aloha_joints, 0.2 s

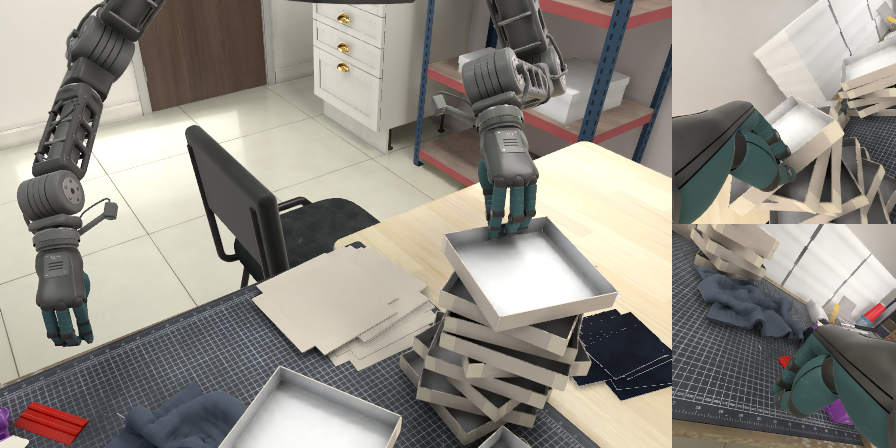R joints 21 40 -35 71 64 -28 -23, 608 -322 58, 17 7 -98, 90 39 19, 0, tips 14 39 124, 21 48 125, 4 49 125, -12 51 122. L joints -7 29 -9 128 -2 -70 37, 495 285 241, 25 5 -97, -94 -21 -26, 0, tips 15 -40 124, 21 -52 126, 4 -51 123, -13 -48 122. Torso joints 463. Base. Camera 1172 143 714, -81 -10 -58, -13 99 0
[-0.125, 0.498, -0.153, 2.229, -0.029, -1.220, 0.652, 0.00, 0.015, -0.040, 0.124, 0.021, -0.052, 0.126, 0.004, -0.051, 0.123, -0.013, -0.048, 0.122, 0.368, 0.690, -0.607, 1.239, 1.110, -0.486, -0.401, 0.00, 0.014, 0.039, 0.124, 0.021, 0.048, 0.125, 0.004, 0.049, 0.125, -0.012, 0.051, 0.122, 0.463, 0.000, 0.000, 0.000]

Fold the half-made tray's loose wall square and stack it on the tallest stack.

[-0.132, 0.495, -0.156, 2.220, -0.037, -1.205, 0.655, 0.00, 0.016, -0.055, 0.119, 0.020, -0.041, 0.121, 0.004, -0.048, 0.122, -0.011, -0.045, 0.120, 0.368, 0.690, -0.607, 1.239, 1.110, -0.486, -0.401, 0.01, 0.014, 0.042, 0.122, 0.021, 0.050, 0.125, 0.004, 0.049, 0.124, -0.012, 0.051, 0.122, 0.463, 0.000, 0.000, 0.000]
